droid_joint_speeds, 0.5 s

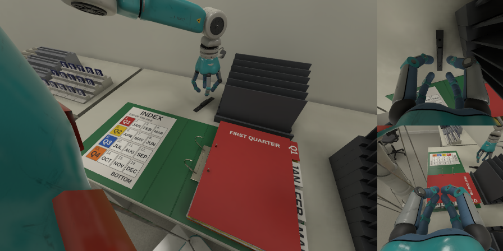R joints 23 29 -18 102 100 -90 69, 357 -110 982, -31 85 -42, 76 -5 -65, 9, tips 0 -11 124, 11 0 123, 0 11 123, -11 0 123. L joints 48 45 -57 63 -111 73 -18, 521 365 796, 0 -1 -100, 75 -66 1, 38, tips 0 26 123, 26 0 123, 0 -26 123, -26 0 124. Torso joints 517. Base. Head 46 47. Camera 132 57 1111, 48 49 -73, 72 -70 0

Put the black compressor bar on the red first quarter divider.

[0.00, 0.00, 0.00, 0.00, 0.00, 0.00, 0.00, 0.93, 0.000, 0.000, 0.000, 0.000, 0.000, 0.000, 0.000, 0.000, 0.000, 0.000, 0.000, 0.000, -0.03, -0.14, -0.03, -0.25, -0.02, -0.14, -0.10, 0.72, 0.000, -0.002, 0.000, -0.003, 0.000, 0.000, 0.000, 0.003, 0.000, 0.005, 0.000, 0.000, 0.000, 0.000, 0.000, 0.000, 0.00, 0.00]
